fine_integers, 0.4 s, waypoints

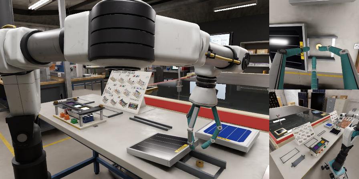R 568 -325 76, -5 9 -99, -8 -99 -9, 33, tips 0 -23 200, 20 11 199, -20 11 200. Base. Camera 181 -804 374, 33 93 -18, 94 -34 -2
56844,-32468,7603,-30498,1166,769,3313,0,-2310,19966,1980,1143,19936,-1996,1130,19977,0,0,0

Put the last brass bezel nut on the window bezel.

57606,-33832,7538,-31112,4710,129,3364,0,-2327,19974,2023,1155,19949,-2049,1146,19992,0,0,-1
